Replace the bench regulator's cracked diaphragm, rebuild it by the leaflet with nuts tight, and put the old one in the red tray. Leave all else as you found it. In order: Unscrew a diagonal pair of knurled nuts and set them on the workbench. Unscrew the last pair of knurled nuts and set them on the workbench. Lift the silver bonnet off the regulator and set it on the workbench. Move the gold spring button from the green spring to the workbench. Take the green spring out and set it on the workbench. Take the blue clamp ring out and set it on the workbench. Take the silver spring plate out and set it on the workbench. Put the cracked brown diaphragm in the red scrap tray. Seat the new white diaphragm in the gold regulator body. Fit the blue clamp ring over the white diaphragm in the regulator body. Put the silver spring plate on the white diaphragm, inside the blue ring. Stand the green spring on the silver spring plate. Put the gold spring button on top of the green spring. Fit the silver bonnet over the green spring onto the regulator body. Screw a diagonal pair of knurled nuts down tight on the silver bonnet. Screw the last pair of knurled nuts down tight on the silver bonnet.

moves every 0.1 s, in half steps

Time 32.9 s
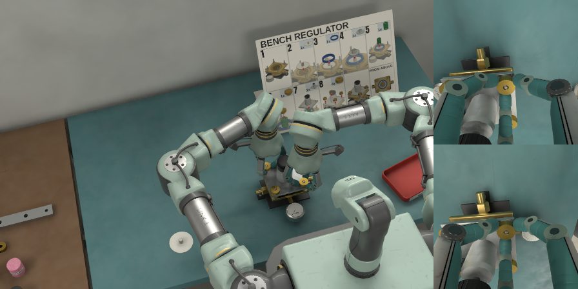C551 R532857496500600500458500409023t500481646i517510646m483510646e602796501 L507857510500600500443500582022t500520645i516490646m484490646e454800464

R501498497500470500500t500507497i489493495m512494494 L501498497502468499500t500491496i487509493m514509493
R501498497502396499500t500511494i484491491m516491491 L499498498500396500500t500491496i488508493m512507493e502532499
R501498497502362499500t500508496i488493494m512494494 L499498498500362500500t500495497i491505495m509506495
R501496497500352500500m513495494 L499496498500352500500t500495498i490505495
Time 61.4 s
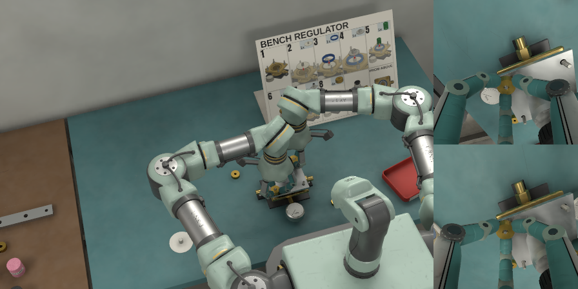C551 R527857515500600500445500416018t500482644i514509645m486509645e596794501 L512857490500600500455500589019t500518645i515493645m485491645e449798461

R502496499500348500500i487491492 L502496499500350500500t500493497i490504495m510506495
R502496499501398502500t500504498i493495496m508496496 L502498499500398500500t500497499i495502498m505503498
R502496499501486502500t500501500i500500501m501500500 L502498499500486500500t500501500i499500500m500501500
R500496500501572502500t500499500i501501500m499501500 L501498497500572500500t500502500i501499500m499500500
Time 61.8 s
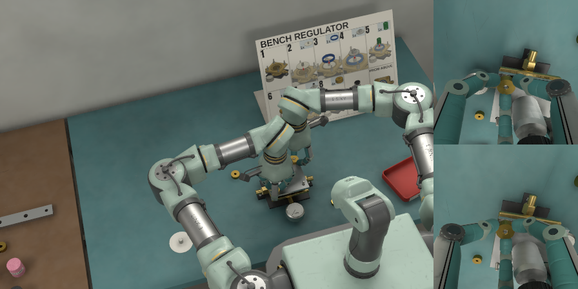C551 R527857515500600500487500401021t500481645i516509646m485510646e596791501 L513857490500600500420500561021t500519645i516492645m484491645e449803461

R500498500500624500500t500499500 L501498497500624500500t500501500
R502498499500644500500t500501499i498499499m501498499 L501498497500644500500t500498499i499501499m501500499
R501498497500650500500 L499496498500650500500t500501501i502498501m498498501
R501498497500602500500t500496502i501501501m498500501 L499496498500602500500t500498500i496502499m504502499
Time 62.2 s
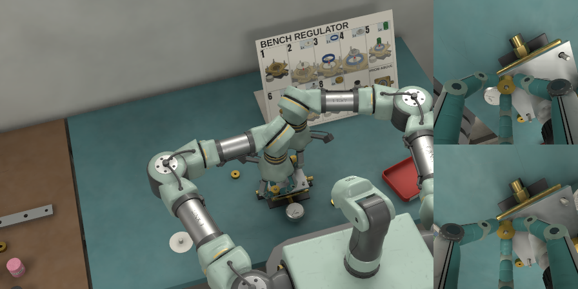C551 R527857515500600500422500437022t500481644i517509646m484510645e596795501 L513857490500600500485500599024t500520645i517490645m483490645e449797461

R501498497500512500500t500501500i494498498m505496498 L499498498500514500500t500493497i489506495m511506495e501504502
R502498499500428500500t500507497i488493494m512492494 L502498499500428500500t500488495i484509492m516510492
R502498499500374500500t500512495i484491491m516491491 L502498499500374500500t500492496i489506494m512507493
R502498499500362500500t500509496i486491492 L502498499501360502500t500495498i491503496m509506496
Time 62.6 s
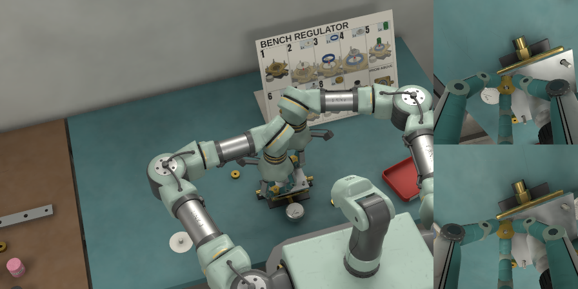C551 R527857515500600500445500416018t500482644i514509645m485508645e596794501 L512857490500600500455500589019t500518645i515493645m486491645e449798461

R502496499500366500500 L502498499501366502500t500494498i490503496m509507495
R502496499500394500500m514493492 L502498499501396502500t500493497i488504495m511508494
R502496499502434499500 L501498497500436500500t500491496i486505493m513509493
L501498497500470500500t500493497i488505494m511508494
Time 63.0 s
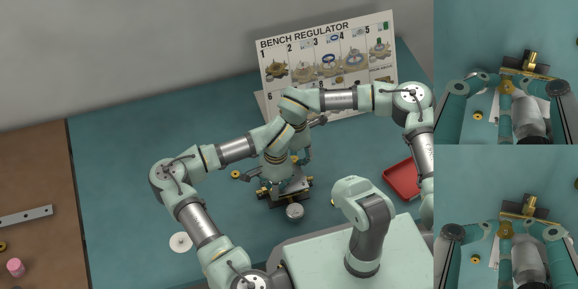C551 R527857515501600500497500400018t500482644i514510645m485508645e595790501 L513857490500600500415500553019t500518645i515493645m485491645e449803461

Lt500495498i490503496m508507496
hold
Lt500494497i490503495m510507494
R502496499500506500500t500506498i491492495m511495495 L500498500500506500500t500496498i493502497m507505496
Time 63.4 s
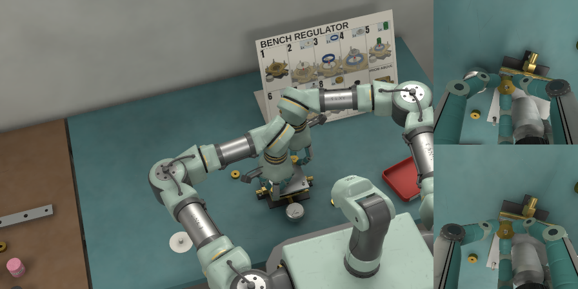C551 R527857515501600500500500400018t500482644i514510645m485508645e595790501 L513857490500600500414500551019t500518645i515492645m485491645e449804461

R502496499500536500500t500502499i497497498m504498498 L500498500500534500500t500499499i498501499m502502499
R502496499501572502500t500499500i501500500m499500500 L500498500500570500500t500501500i501500500m499500500
R502498499501608502500t500499500i501501500m499500500 L500498500500608500500t500502500i502499500m498499500
R502498499501632502500t500501500i498500500m501499500e501534502 L501498497500632500500t500499500i500501500m501500500
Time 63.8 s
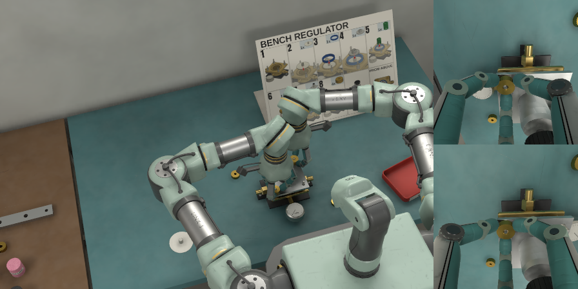C551 R527857515500600500462500408022t500481645i516510645m483509646e596791501 L513857490500600500440500580023t500520645i517491645m482491645e449801461

R502498499500644500500 L501498497500644500500t500499500
R501498497500634500500t500498501i500499500m501500500 L501496497500634500500t500499501i502498501m498498501
R499498498500558500500t500503499i493496497m507496497 L501496497500558500500i497501499m502501499
R499498498500470500500t500508497i486492493m514491493 L501496497500468500500t500494498i491505496m509505496
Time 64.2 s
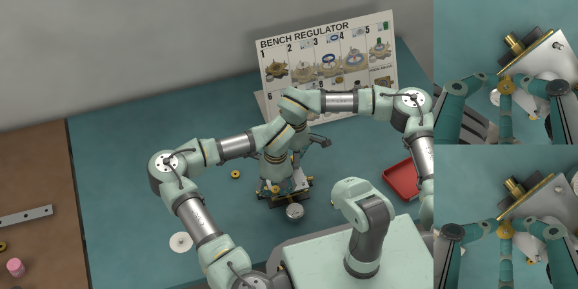C551 R527857515500600500417500444020t500481645i516509645m485509645e596796501 L512857490499600500493500600022t500520646i516491645m483490646e449795461

R502498499500396500500i487493493m513492493 L501498497500396500500t500489495i484509492m516509492
R502496499500362500500t500506498i490494495m510494495 L501498497502362499500t500493496i491505495m510506495e500544500
R502496499500352500500t500507497i489493494m511494494 L502498499502352499500i490503495
R502498499500364500500t500506497i491494495m509495495 L502498499502364499500t500495497i492502496m507506496
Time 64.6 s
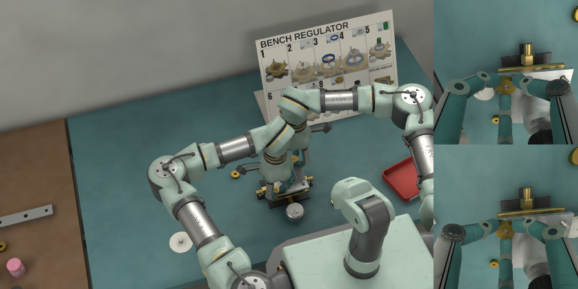C551 R527857515500600500464500407019t500482645i515509645m486509645e596792501 L512857490500600500437500578019t500518645i515494645m485490645e449801461

R502498499500440500500t500502499i497498498m503498498 L502498499500440500500t500498500i497501499m502502499
R500498500500530500500t500499500i501500500m499500500 L502496499500530500500t500501500i501500500m499500500
R500498500500602500500t500497500i502501500m498501500 L502498499500604500500t500502500i502499500m498499500
R502498499500638500500t500499500i499500500m500499500 L500498500500638500500t500500499i499500500m501500500
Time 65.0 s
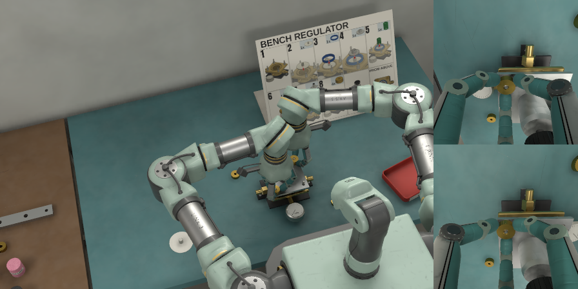C551 R527857515500600500463500407023t500480645i517510646m484510646e596792501 L513857490500600500438500579023t500520645i517492645m483490645e449801461

R502498499500648500500t500501500 L499498498500648500500t500499500i499501500m501500500
R501498497500636500500t500500502i502501501m499500501 L499496498500636500500t500499501i502497501m500501501
R501498497500560500500t500499500i497499499m502498499 L501496497500560500500t500499500i496501499m503503499e504490502
R501498497500470500500t500504498i491495496m509494496e496504501 L501496497500470500500t500494497i489505495m510506495
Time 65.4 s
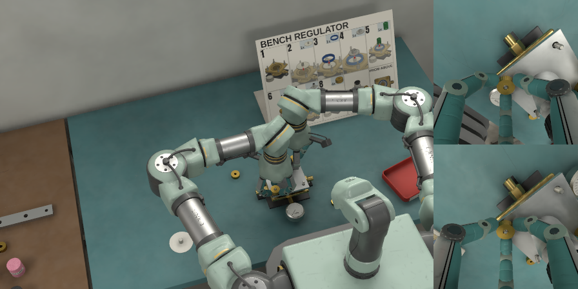C551 R527857515500600500417500444022t500480646i516510646m484510646e596795501 L512857490500600500494500600022t500520646i516491645m484491646e449795461

R502498499500396500500t500510495i484491492m515491492 L501498497500396500500t500491496i486507493m513508493
R502498499500362500500t500508497i487492493m513492493 L501498497500362500500t500494497i491504495m509505495
R502496499501352502500t500508496i487491492m513493492 L502498499500350500500i491503496m508506495
R502496499501364502500t500506497i490493494m511494494 L502498499500364500500t500496498i493502497m507505496
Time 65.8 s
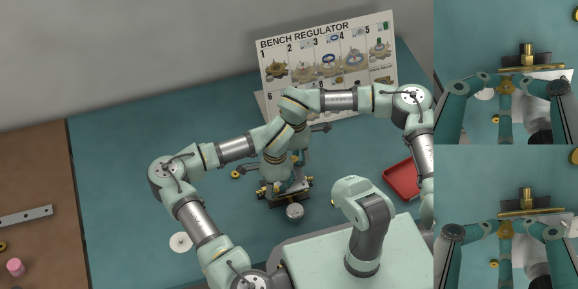C551 R527857515500600500473500404018t500482644i514510645m486508645e596793501 L512857490500600500430500571019t500518645i515493645m485491645e449801461

R502496499501440502500t500502499i497497498m504498498 L502498499501440502500t500498499i497501499m503502499
R502496499502530499500t500499500i501500500m499500500 L502498499501532502500t500501500i501500500m499500500
R502498499502602499500t500498500i502501500m498501500 L501498497501604502500t500502500i501499500m498499500
R502498499500638500500t500501500i499500500m501499500 L501498497500638500500t500499500i499500500m501500500
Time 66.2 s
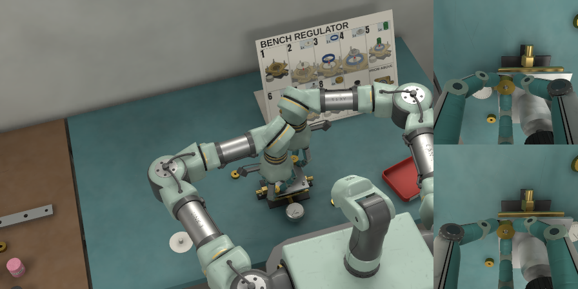C551 R527857515500600500463501407023t500480645i516510645m483510646e596792501 L513857490500600500439500579023t500520645i517492645m483490646e449801461

R502498499500648500500t500501500 L501498497500648500500e497466499
R502498499500636500500t500498501i499499500m501499500 L501496497500636500500t500501501i499499500m501501500
R501498497500560500500t500503499i492495496m507496496 L501496497500558500500t500497499i492504497m507505497
R501498497500470500500t500508496i486491492m514492492 L502498499500468500500t500491496i486508493m513508493
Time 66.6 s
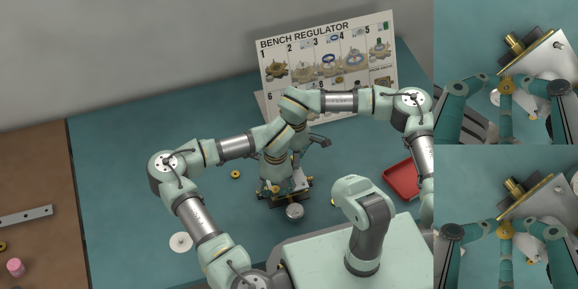C551 R527857515500600500417500444020t500481645i515509645m485510645e596796501 L512857490500600500493500600020t500520645i515492645m484491646e449795461

R502498499500396500500t500510495i485491491m515490491 L502498499500396500500i489507494m512506494
R502496499500362500500t500509496i487492492m514491492 L502496499500362500500t500494497i492504496m509504496
R502496499500350500500 L502496499500352500500t500494497i491504495m509506495
R502496499500362500500t500506498i491493495m510494495 L502496499500364500500t500495498i492503496m507505496
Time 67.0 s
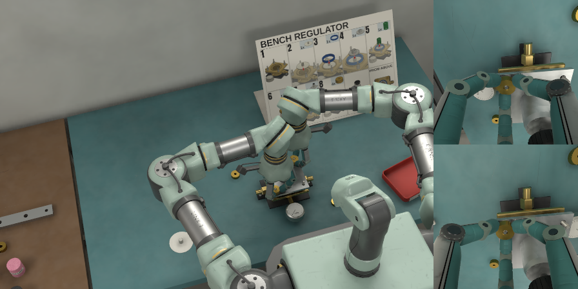C551 R527857515501600500473500404018t500482644i514509644m486509645e596792501 L513857490500600500430500571019t500518645i515493645m486490645e449800461

R500496500501440502500t500502499i497498498m504498498 L500498500500442500500t500498500i497501499m502502499
R500496500501530502500t500499500i501500500m499500500 L499498498500532500500t500501500i500499500m499500500
R500496500501602502500m499500500 L499498498500604500500t500502500i501499500m498499500
R502496499500636500500t500497502i504501502m496501502 L501498497500636500500t500500499i499501500m501500500e498466501
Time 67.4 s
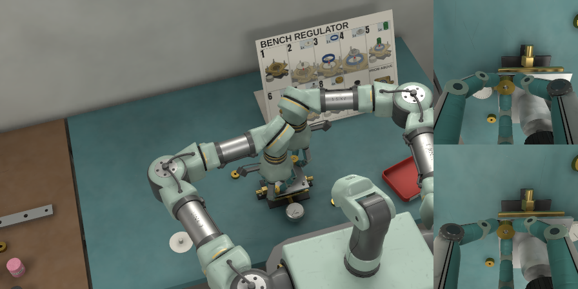C551 R527857515500600500462500407022t500480645i516510645m484510645e596791501 L512857490500600500439500579023t500520645i517492645m483490646e449801461

R502498499500648500500t500500501i498498500m503497499 L501498497500648500500t500499500
R501498497500636500500t500506498i490494496m510494496 L501496497500636500500t500499502i502498501m498500501
R501498497500558500500t500512495i483491491m517490491 L501496497500560500500t500499500i496501498m503503498
R502498499500468500500 L502496499500468500500t500494497i489505495m510507495
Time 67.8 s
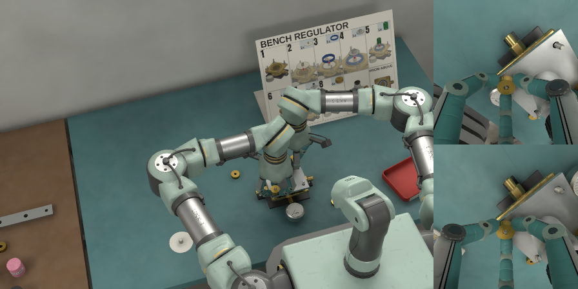C551 R527857515500600500417500444019t500482645i516507645m486509645e596795501 L512857490500600500494500600022t500520646i516491645m484491646e449795461

R502498499500396500500 L502498499500396500500t500491495i486507493m514508493
R502496499500364500500m514491492 L502498499500362500500t500494497i491504496m509506495
R502496499500352500500 L502498499502352499500t500494497i490504495m509506495
R500496500500364500500t500507497i488494494m511494494 L502496499500364500500t500495498i491503496m508505496e506546501
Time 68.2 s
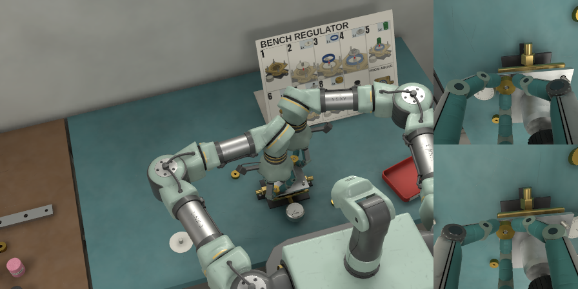C551 R527857515500600500474500404018t500482645i516508645m486509645e596792501 L513857490500600500430500571019t500519645i515493645m485491645e449800461

R500496500500440500500t500502499i496498498m504498498 L500498500500440500500t500498499i497501499m503502499
R500498500500530500500t500499500i501500500m500501500 L500498500500530500500t500501500i501500500m499500500
R499498498500604500500t500498500i502501500m499501500 L499498498501604502500t500502500i501499500m498499500
R501498497500638500500t500499500i499500500m500499500e501532502 L501498497501638502500t500499500i499500500m501500500
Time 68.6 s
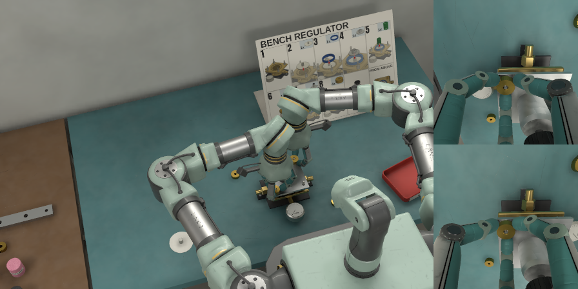C551 R527857515500600500463500407023t500481645i518509646m485511646e596791501 L512857490500600500438500579023t500520645i517492645m483490646e449801461

R502498499502648499500t500501500 L501498497500648500500t500499500
R502498496500636500500t500497502i501502501m498500501 L501496497500636500500t500499502i502498501m498499501
R501498497500560500500t500501500i495499498m504497498 L501496497500560500500t500500501i497501499m502502499
R501498497500470500500t500507497i488495494m511493494 L501496497500470500500t500494497i490505495m509506495
